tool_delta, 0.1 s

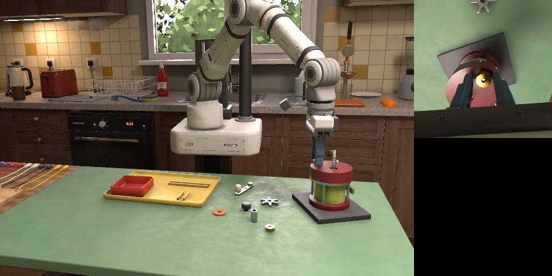R 282 306 978, 0 100 0, 7 0 100, 30. Base. Camera 438, -1 24 97, 100 2 0

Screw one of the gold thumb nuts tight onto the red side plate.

R500500499500500439500 B500500500
